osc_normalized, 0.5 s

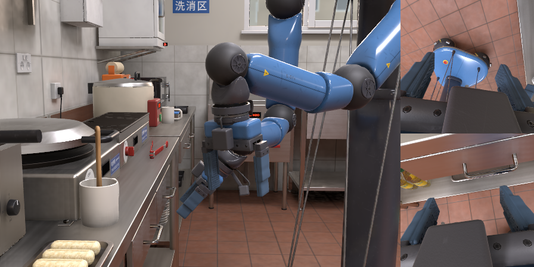R 500 -198 145, 46 -46 -76, -71 -71 0, 94. L 626 95 279, -12 3 -99, 20 -98 -5, 94. Camera 1223 635 493, -67 -72 -14, -73 68 0

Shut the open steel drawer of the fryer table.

[-0.019, 0.001, 0.024, 0.000, 0.000, -0.002, -0.99, 0.009, -0.012, 0.001, 0.000, 0.000, -0.002, -1.00]
